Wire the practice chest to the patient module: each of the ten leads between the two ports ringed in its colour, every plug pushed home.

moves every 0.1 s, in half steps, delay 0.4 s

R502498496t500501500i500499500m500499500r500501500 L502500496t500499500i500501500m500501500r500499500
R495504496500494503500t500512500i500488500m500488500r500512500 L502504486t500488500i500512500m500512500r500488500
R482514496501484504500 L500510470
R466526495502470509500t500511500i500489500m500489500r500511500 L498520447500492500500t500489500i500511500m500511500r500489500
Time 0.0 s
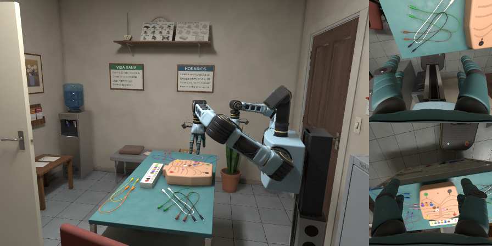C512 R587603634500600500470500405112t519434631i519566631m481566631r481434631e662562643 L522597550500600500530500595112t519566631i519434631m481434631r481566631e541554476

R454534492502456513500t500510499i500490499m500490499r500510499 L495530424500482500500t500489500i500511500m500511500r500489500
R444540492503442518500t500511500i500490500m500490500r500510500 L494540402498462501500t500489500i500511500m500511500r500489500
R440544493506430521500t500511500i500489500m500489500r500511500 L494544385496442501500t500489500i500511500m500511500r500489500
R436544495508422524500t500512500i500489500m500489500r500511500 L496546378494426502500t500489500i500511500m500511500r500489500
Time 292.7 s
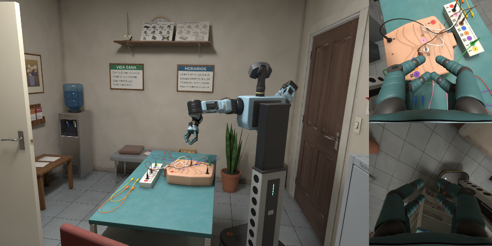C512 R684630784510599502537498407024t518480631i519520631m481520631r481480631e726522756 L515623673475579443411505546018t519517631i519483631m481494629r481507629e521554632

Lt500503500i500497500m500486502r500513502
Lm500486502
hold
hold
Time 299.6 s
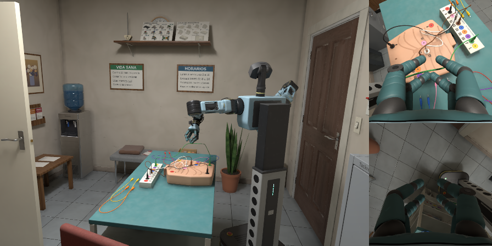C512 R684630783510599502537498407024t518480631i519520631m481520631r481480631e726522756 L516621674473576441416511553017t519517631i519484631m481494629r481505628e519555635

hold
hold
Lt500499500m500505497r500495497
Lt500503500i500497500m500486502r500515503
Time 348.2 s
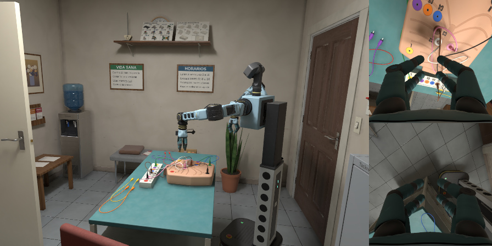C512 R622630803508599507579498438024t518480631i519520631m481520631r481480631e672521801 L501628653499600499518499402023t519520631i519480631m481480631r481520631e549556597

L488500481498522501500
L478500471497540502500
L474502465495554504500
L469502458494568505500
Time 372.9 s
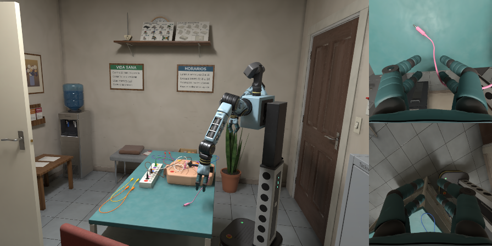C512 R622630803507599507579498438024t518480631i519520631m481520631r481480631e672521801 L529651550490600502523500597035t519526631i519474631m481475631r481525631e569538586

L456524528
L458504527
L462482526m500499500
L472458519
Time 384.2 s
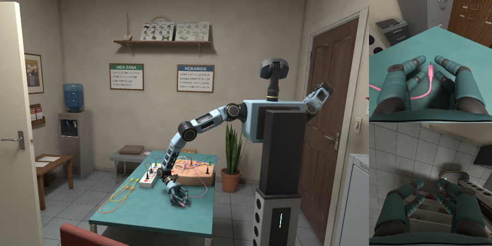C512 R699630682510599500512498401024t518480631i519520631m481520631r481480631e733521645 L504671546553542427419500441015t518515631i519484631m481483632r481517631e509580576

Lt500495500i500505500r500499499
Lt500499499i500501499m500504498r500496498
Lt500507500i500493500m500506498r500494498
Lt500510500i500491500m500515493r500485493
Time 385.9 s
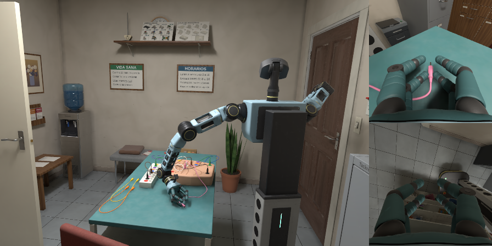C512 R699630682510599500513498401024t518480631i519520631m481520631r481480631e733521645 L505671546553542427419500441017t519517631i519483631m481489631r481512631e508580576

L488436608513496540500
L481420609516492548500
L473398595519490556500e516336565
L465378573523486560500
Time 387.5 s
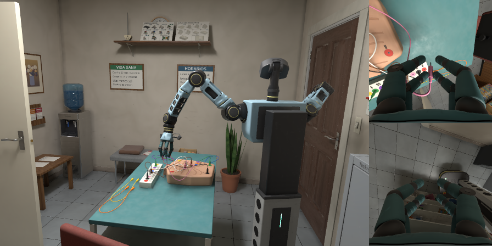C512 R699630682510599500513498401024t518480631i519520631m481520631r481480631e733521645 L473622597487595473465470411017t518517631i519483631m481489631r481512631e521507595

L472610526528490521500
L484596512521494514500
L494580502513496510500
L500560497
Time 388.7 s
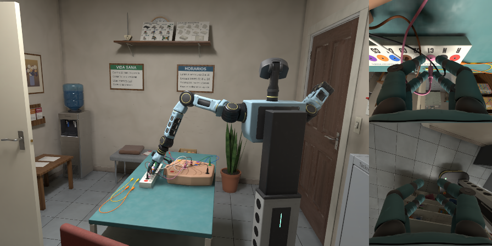C512 R699630682510599500513498401024t518480631i519520631m481520631r481480631e733521644 L453657616457590505487500401017t518517631i519483631m481489631r481511631e510538616

L499486498
L493480500
L486482501498500501500
L481492502
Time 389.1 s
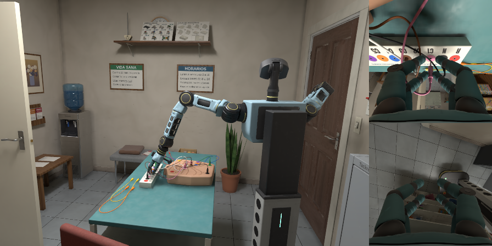C512 R699630682510599500512498401024t518480631i519520631m481520631r481480631e733521644 L453657616457590506487500401017t519517631i519483631m481489631r481511631e509538614

L480506503
L486516501498500501500
L492520499
L499518498
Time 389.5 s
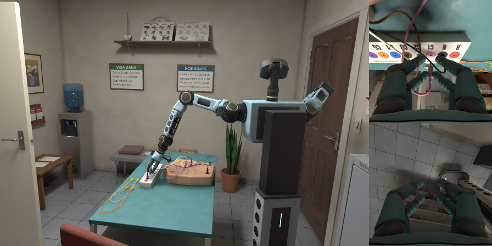C512 R699630682510599500513498401024t518480631i519520631m481520631r481480631e733521644 L451654616457590506487500401017t518517631i519483631m481489631r481511631e509536613

L502514499
L509508496
L515502496500500500500
L521498494
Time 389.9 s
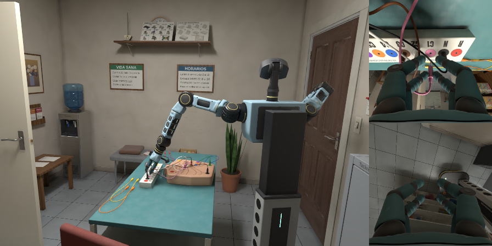C512 R699630682510599500513498401024t518480631i519520631m481520631r481480631e733521644 L449656617457590505487499401017t518517631i519483631m481489631r481511631e508539613

L524498495
L522498496
L519498496
hold
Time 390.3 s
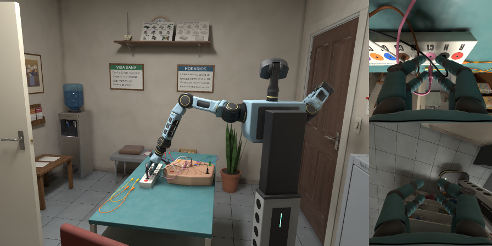C512 R699630682510599500512498401024t518480631i519520631m481520631r481480631e733521644 L449659617457590504487499401017t518517631i519483631m481489631r481511631e508541614

L503496498
hold
hold
hold
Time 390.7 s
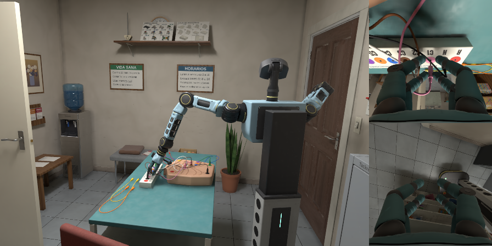C512 R699630682510599500513498401024t518480631i519520631m481520631r481480631e733521644 L453659616457590504487498401017t518517631i519483631m481489631r481511631e509540616

hold
L502500499508500501500
L500502497515500504500
L502506496514500502500
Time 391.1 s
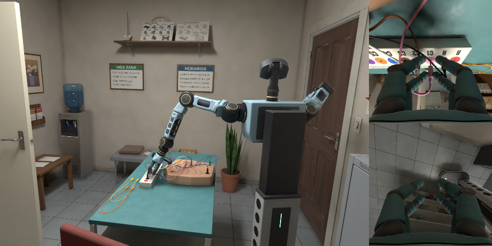C512 R699630682510599500512498401024t518480631i519520631m481520631r481480631e733521644 L453658616457590504487498401017t518517631i519483631m481489631r481511631e510540616

L502508496508500501500e490506477
L502508499
L500508500
L500508500
L500508497
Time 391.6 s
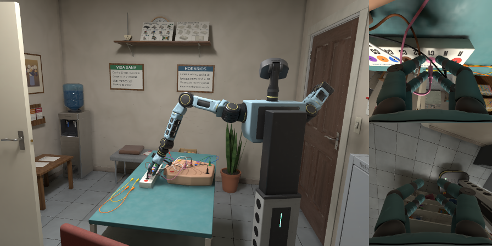C512 R699630682510599500513498401024t518480631i519520631m481520631r481480631e733521644 L453659616456589510487504401017t519517631i519483631m481489631r481511631e508540613

hold
L500498497
hold
hold
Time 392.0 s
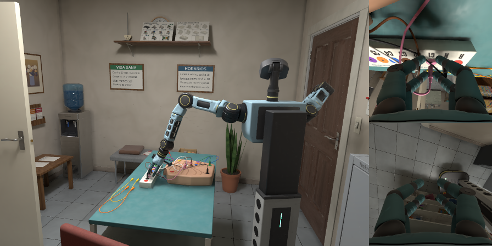C512 R699630682510599500512498401024t518480631i519520631m481520631r481480631e733522644 L453660616455589511487505401017t518517631i519483631m481489631r481511631e507541612

hold
hold
hold
hold
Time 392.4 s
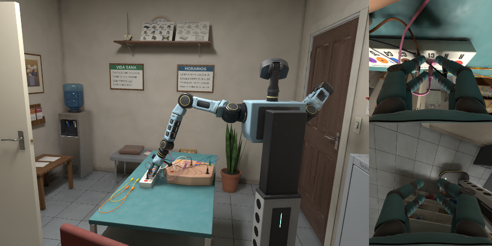C512 R699630682510599500513498401024t518480631i519520631m481520631r481480631e733522644 L453660616455589511487505401017t518517631i519483631m481489631r481511631e507541611

L500494497
L499490498
L499490498503500500500
L496496498
L498502497
L498506497502500499500
L499508498
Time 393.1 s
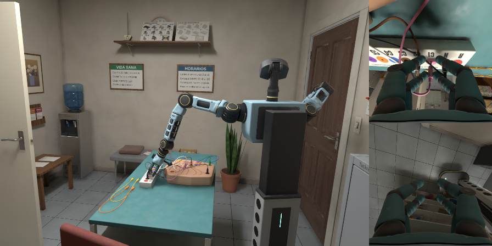C512 R699630682510599500512498401024t518480631i519520631m481520631r481480631e733521644 L453660616456589511487505401017t518517631i519483631m481489631r481511631e507540611

L500508500
L502508499
L500508497
hold
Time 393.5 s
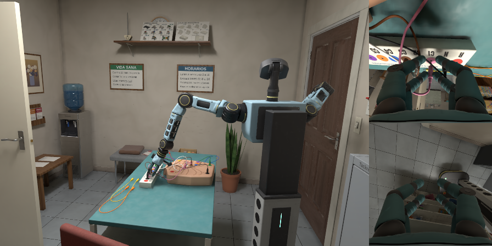C512 R699630682510599500512498401024t518480631i519520631m481520631r481480631e733521644 L452659616456589511487506401017t518517631i519483631m481489631r481511631e507540610

hold
L499500498
hold
hold
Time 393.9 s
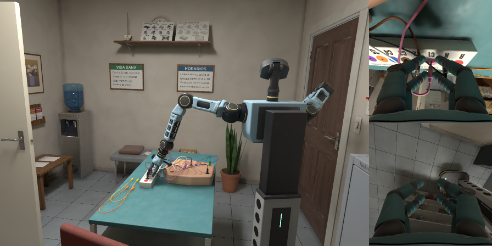C512 R699630682510600500512498401024t518480631i519520631m481520631r481480631e733521644 L452660616456589512487507401017t518517631i519483631m481489631r481511630e507541610

hold
hold
hold
hold
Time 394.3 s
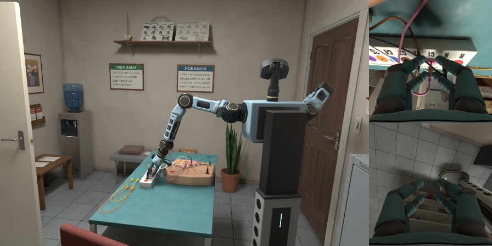C512 R699630682510599500513498401024t518480631i519520631m481520631r481480631e733522644 L452660616456589512487507401017t518517631i519483631m481489631r481511630e507541609

L500496497
L500494497
L506494498
L510496497
L510502497
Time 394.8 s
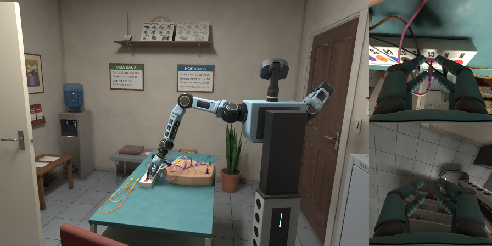C512 R699630682510599500513498401024t518480631i519520631m481520631r481480631e733522644 L452660616456589512487507401017t518517631i519483631m481489631r481511630e507541609

L506506498
L503508498
L502506499
L502506499
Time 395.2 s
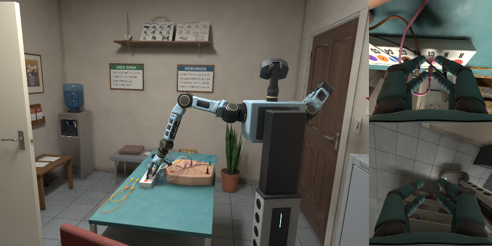C512 R699630682510599500512498401024t518480631i519520631m481520631r481480631e733522644 L453660616456589512487507401017t518517631i519483631m481489631r481511630e507540609

L502506499
L500506497
L500498497
hold
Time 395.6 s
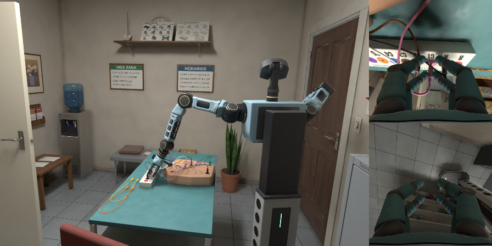C512 R699630682510599500513498401024t518480631i519520631m481520631r481480631e733521644 L453661616456589512487507401017t518517631i519483631m481489631r481511630e507541610

hold
hold
hold
hold
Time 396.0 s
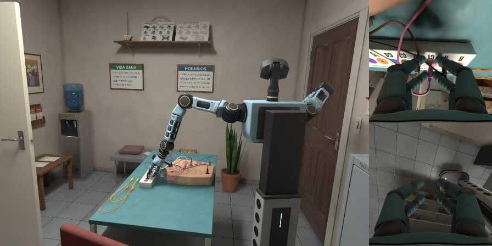C512 R699630682510599500513498401024t518480631i519520631m481520631r481480631e733522644 L453661616456589512487507401017t518517631i519483631m481489631r481511630e507541610

L502502499
L502504499
L502506499
L502508499
L500510497
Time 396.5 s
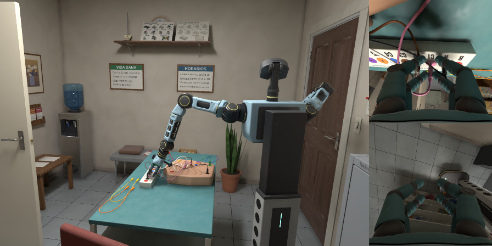C512 R699630682510599500513498401024t518480631i519520631m481520631r481480631e733521644 L453661616456589512487507401017t518517631i519483631m481489631r481511630e507541610

L499510498
hold
L499508498
hold
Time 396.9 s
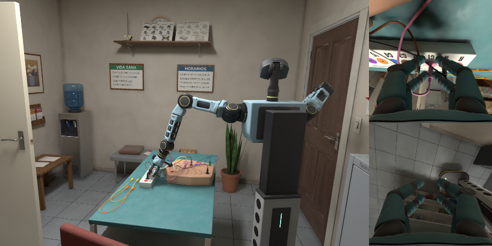C512 R699630682510599500513498401024t518480631i519520631m481520631r481480631e733521644 L453661616456589512487507401017t518517631i519483631m481489631r481511630e507542610

hold
L499510498
hold
hold
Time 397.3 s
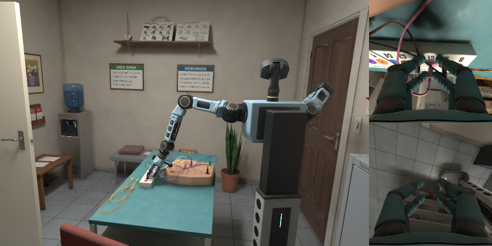C512 R700630682510600500513498401024t518480631i519520631m481520631r481480631e733522644 L454662616455589512487507401017t518517631i519483631m481489631r481511630e507542610

hold
L499510498
L499512498t500501501
hold
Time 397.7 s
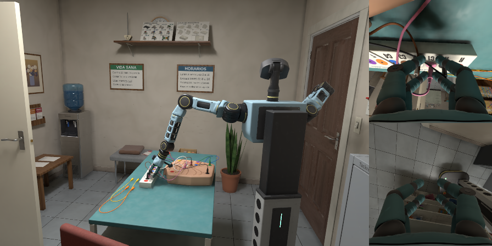C512 R699630682510600500513498401024t518480631i519520631m481520631r481480631e733522644 L453662616455589512487507401017t518516631i519483631m481489631r481511630e507543610

L499512498t501502502
hold
hold
hold
L499514498
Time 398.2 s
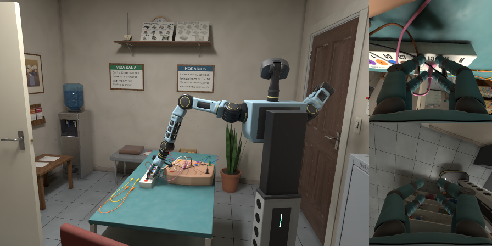C512 R700631682510600500513498401024t518480631i519520631m481520631r481480631e733522644 L454662616455589512487506401017t518516631i519483631m481489631r481511630e507543610

L499516498
hold
Lt500501500
Lt501502499
L496516498
Lt502503500
hold
Lt500503502i500497500m500494500r500507501
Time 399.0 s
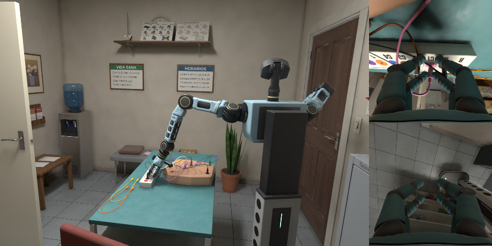C512 R700631682510600500513498401024t518480631i519520631m481520631r481480631e733522645 L454662616455589511487506401017t518516631i519483631m481489631r481511630e507543610

L500508497t500504502m500489500r500512501
L502500499502500499500m500488500r500513501
L502498499t501505502m500490500r500512501
L500496497m500492500
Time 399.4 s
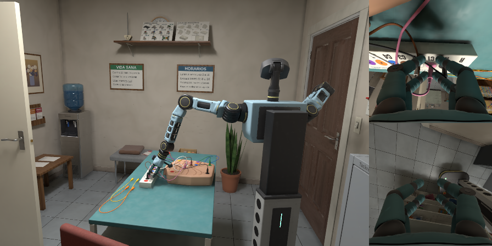C512 R700631682510600500513498401024t518480631i519520631m481520631r481480631e733522644 L453662616455589511487506401017t519517630i519483631m481489631r481511630e507543610

L500490497501500494500t501505501r500507500
L500486497499500488500m500494501r500506501
L497482500498500484500t500501500r500505501
L497482500497500482500t500498499
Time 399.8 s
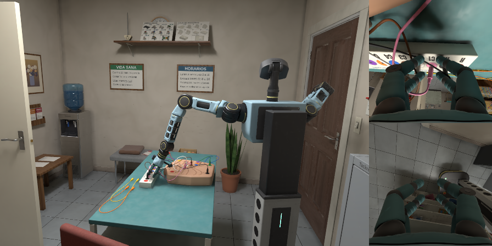C512 R699630682510599500512498401024t518480631i519520631m481520631r481480631e733522644 L453662616456589512487506401021t518518631i519481631m481481630r481520631e507542610

L494482499497500482500m500497501r500503501
L497484500498500484500r500502500
L498488501499500488500m500498501r500501500
Lm500499501r500500501
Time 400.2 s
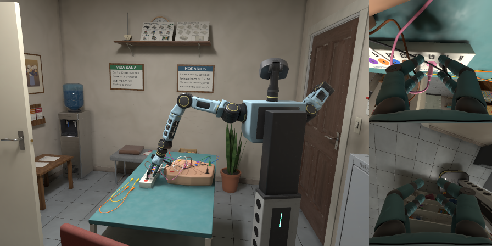C512 R699630682510599500512498401024t518480631i519520631m481520631r481480631e733521644 L453660616462592511487506401025t519522632i519481631m481478630r481523631e506540605

Lr500499500
Lm500499501r500498500
L502498499m500500501r500498500
Li500501500m500501500
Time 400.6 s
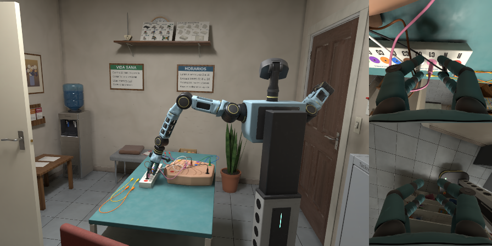C512 R699630682510599500513498401024t518480631i519520631m481520631r481480631e733522644 L453658616471595509488506401024t519520631i519481631m481478631r481523631e504539597

Lt500497500i500503500m500515497r500485498
Lm500515497
Li500502500m500515497r500485497
Lm500509498r500490497
Lr500494498
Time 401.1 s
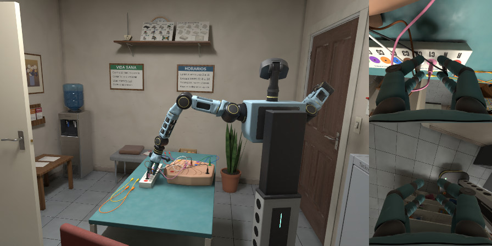C512 R699630682510599500513498401024t518480631i519520631m481520631r481480631e733522644 L453658616471595509488506401024t519520631i519481631m481479631r481521631e504539597

Lm500506498r500492497
Lr500494498
Lm500503499r500496499
Lr500497499
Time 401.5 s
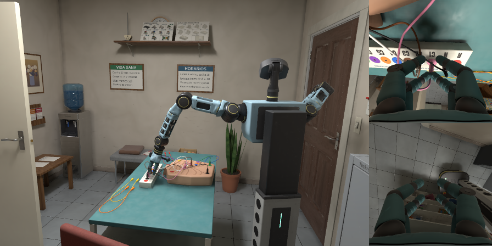C512 R699630682510599500512498401024t518480631i519520631m481520631r481480631e733521644 L453658616471595509488506401018t519517631i519483631m481495629r481506629e504539597

Lm500502499r500498499
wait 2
L500498497
L498500497
L498504497
L498508497
L499512498
L499516498r500496498
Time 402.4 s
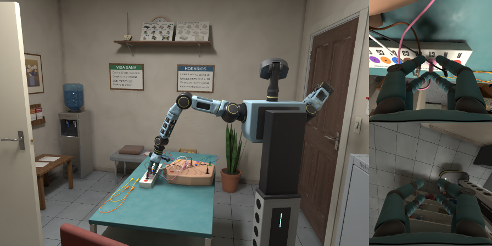C512 R699630682510599500513498401024t518480631i519520631m481520631r481480631e733522644 L453658616471595509488506401018t519517631i519483631m481494629r481505629e504539597

L498516497m500504498
L498520497m500507497r500493497
L496524495m500511496r500491497
L495526496500500497500m500514495r500489496
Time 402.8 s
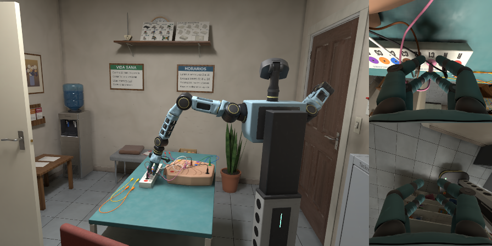C512 R699630682510599500513498401024t518480631i519520631m481520631r481480631e733522644 L452659616471595509488506401018t519517631i519483631m481494629r481506629e504540597

L495526496m500513496r500487495
L490520497m500513496r500487495
Lm500513495r500493498
Lm500515493r500495498
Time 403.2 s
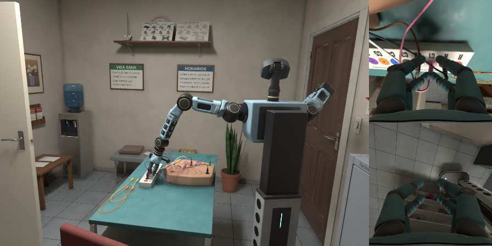C512 R700631682510600500513498401024t518480631i519520631m481520631r481480631e733522644 L453659616470595510488506401018t519517631i519483631m481494628r481506628e504542597

Lm500517491r500496498
Lm500518489
Lr500491495
L490508497r500486493
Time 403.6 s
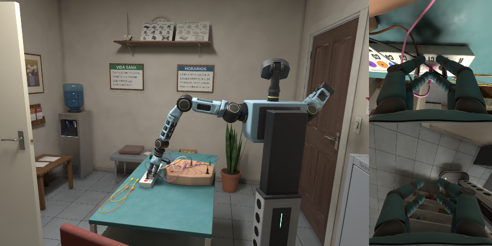C512 R700631682510600500513498401024t518480631i519520631m481520631r481480631e733522644 L453662616470595510488506401018t519517631i519483631m481495630r481506629e504543597

L495504496r500483492
L500498497502500499500
Lm500511493r500484493
Lm500504498r500491497
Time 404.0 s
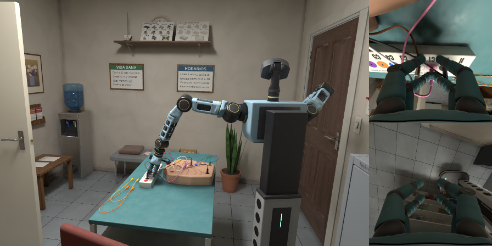C512 R700631682510600500512498401024t518480631i519520631m481520631r481480631e733522644 L453662616470595510488506401018t519517631i519483631m481497628r481509629e504543597

Lm500502499r500494498
L499500498501500502500m500502499r500495498
Lr500496498
hold
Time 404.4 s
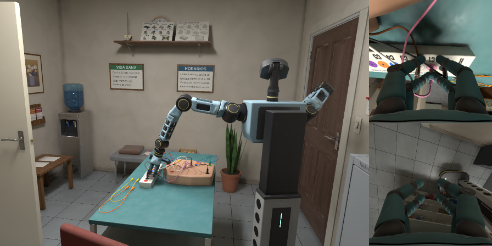C512 R699630682510599500513498401024t518480631i519520631m481520631r481480631e733522644 L453662616471595510488507401018t519517631i519483631m481496628r481507629e504542597

Lm500503499
L500500497
hold
hold
